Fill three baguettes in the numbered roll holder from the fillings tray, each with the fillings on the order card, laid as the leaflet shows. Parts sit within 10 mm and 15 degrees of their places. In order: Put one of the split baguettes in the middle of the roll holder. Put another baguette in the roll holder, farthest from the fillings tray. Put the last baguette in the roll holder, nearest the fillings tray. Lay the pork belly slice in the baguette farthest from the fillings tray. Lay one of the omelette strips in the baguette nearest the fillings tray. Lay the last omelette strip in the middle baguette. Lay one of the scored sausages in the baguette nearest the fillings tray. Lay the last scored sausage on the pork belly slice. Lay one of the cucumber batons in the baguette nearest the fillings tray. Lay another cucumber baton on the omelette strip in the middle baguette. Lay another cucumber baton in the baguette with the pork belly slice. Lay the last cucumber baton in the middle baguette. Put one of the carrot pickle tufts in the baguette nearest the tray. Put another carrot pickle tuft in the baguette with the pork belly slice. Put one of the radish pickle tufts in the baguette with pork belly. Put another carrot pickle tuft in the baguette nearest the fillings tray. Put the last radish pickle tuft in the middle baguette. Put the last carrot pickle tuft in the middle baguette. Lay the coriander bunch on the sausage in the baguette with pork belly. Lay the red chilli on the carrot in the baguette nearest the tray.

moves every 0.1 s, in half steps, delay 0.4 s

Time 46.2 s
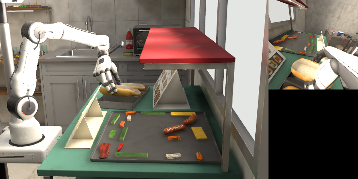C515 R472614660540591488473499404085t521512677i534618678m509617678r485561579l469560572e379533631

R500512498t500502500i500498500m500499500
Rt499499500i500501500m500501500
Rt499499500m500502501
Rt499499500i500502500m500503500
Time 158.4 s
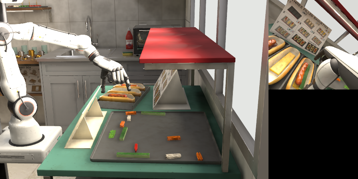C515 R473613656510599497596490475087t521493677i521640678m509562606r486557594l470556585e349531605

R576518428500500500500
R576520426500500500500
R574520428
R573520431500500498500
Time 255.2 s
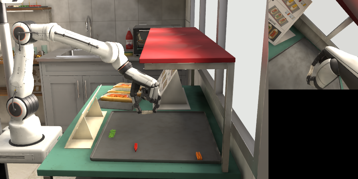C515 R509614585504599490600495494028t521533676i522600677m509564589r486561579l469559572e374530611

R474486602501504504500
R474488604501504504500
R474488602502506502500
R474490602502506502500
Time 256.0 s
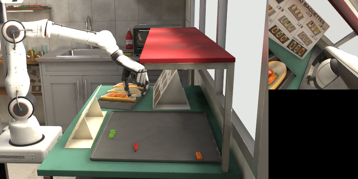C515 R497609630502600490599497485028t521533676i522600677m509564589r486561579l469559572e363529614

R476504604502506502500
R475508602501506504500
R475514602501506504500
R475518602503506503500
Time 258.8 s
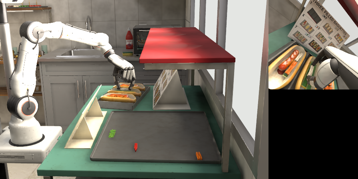C515 R482620691497600492596501473029t522533676i522601677m509564589r486561579l469559572e378532630

Rt500497500i500503500
Rt500496500m500499505r500498503l501498503
Ri500502500m500498510r500499505l500498505
Rt500498500i500502500m500497511r500496506l501496506
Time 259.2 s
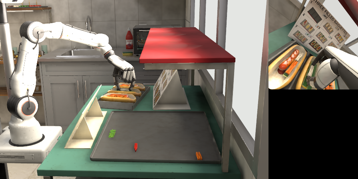C515 R482620691497600492596501473032t521530676i522603678m509564589r486561579l469559572e378532630

Rm500499509r500498508l501499507
Rt500499500m500500506r500500506
Rr500501505l500501504
Rr500500503
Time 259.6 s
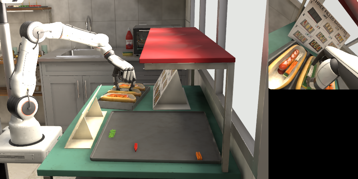C515 R482620691497600492596501473036t521527676i521606678m509562597r486560583l469557576e378532630

Rm500500501l500500502
Rr500499502
Rl501499502
R500498498
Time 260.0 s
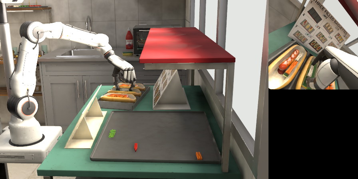C515 R482620691497600492596501473037t521526676i521607678m509562604r486558591l469556582e378532630

R502498498
hold
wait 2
R499484494502500498500t500499500i500501500
R501472487502502498500
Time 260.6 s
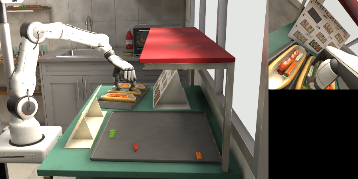C515 R482620691497600492596501473037t521526676i521607678m509562605r486557593l470555585e378532630

R507468474503506497500
R512472461505510497500
R515476437505512497500
R518482416505516495500
R523490403507518494500
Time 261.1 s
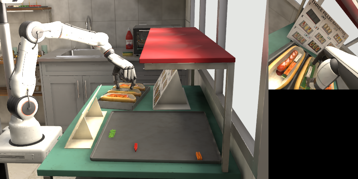C515 R483617689498600493596500472038t521525676i521608678m509562605r486557593l470555585e377532628

R528494395507520494500
R530494395507520494500
R530496397507520492500
R530500395505520493500
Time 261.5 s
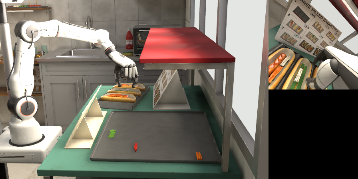C515 R487612675501600498592498462039t521525676i521608678m509562605r486557593l470555585e372530622

R530500395505520493500
R530502395504520491500
R528504397504522491500
R529508399504522491500
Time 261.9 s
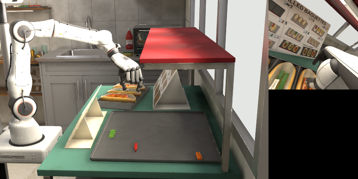C515 R494612653505600504586498448039t521525676i521608678m509562605r486557593l470555585e368530617

R528508397502520489500
R528508395502520489500
R528508397502520489500
R530510397502522489500
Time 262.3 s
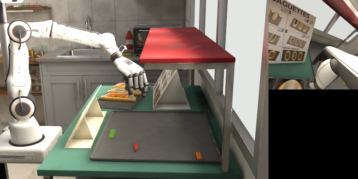C515 R501613630511599508576497436039t521525676i521608678m509562605r486557593l470555585e368530615

R529510399502522489500
R529510399502520489500
R528510397499520488500
R529508399499522488500
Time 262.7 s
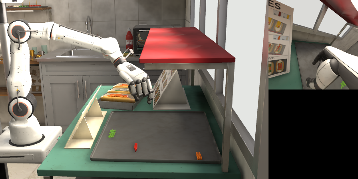C515 R508615608519598509566494425039t521525676i521608678m509562605r486557593l470555585e371530614

R529508399500522490500
R531506399500520490500
R531506401499520488500
R533504400499520488500
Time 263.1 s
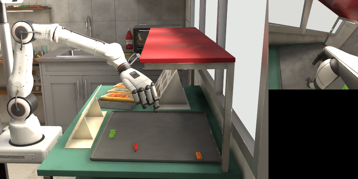C515 R515617586527596508553492416039t521525676i521608678m509562605r486557593l470555585e378531612

R533504400498520490500
R534504402498520492500
R536502404498520492500
R538502402500522492500
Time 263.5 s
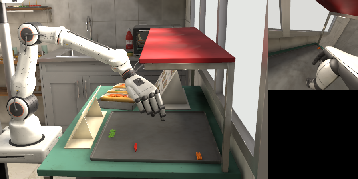C515 R521618566534594506541490409039t521525676i521608678m509562605r486557593l470555585e384532609

R540504403501522494500
R542506405503522495500
R545508406503522497500
R545508408506522499500
